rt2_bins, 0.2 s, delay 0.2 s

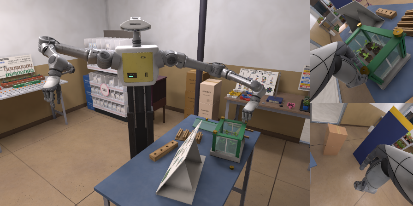R 521 -452 441, 0 0 -100, 98 -21 0, 21, tips 14 24 134, 17 77 136, 7 47 80, -11 43 71. L 371 731 182, 1 0 -100, -61 79 0, 7, tips 16 -34 134, 16 -67 135, 7 -47 72, -11 -44 63. Base. Camera 1613 0 851, -93 7 -37, 9 100 -2

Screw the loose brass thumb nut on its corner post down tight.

0 128 128 128 128 128 128 203 128 128 128 128 128 128 128 128 128 128 128 128 128 128 128 128 128 128 255 128 128 128 128 128 128 128 128 127 128 127 127 128 128 128
